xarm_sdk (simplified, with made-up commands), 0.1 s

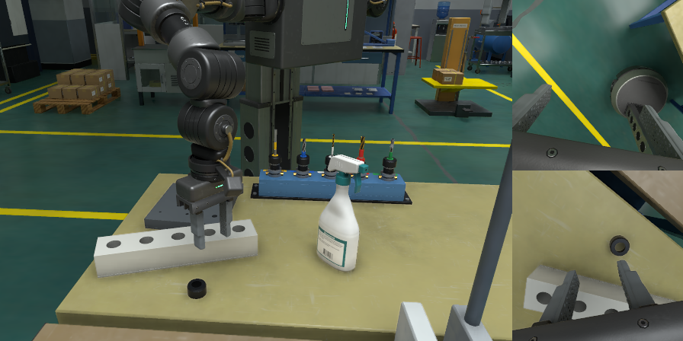R 454 -617 109, 0 0 -100, 11 -99 0, 48. L 375 509 442, 0 0 -100, 0 -100 0, 110. Base. Camera 991 -936 503, -72 56 -39, 61 79 0
right.set_servo_cartesian([454.3, -616.6, 109.2, -179.9, 0.3, 6.2])
right.set_gripper_position(374)
left.set_servo_cartesian([375.4, 509.2, 441.5, 180.0, 0.0, 0.0])
left.set_gripper_position(850)
base.move(0.0, 0.0, 0.0)

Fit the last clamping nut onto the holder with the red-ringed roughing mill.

right.set_servo_cartesian([457.5, -647.0, 74.8, -180.3, 0.0, 18.5])
left.set_servo_cartesian([375.4, 509.8, 441.0, 179.9, 0.0, 0.0])
base.move(-0.3, 0.0, 0.0)
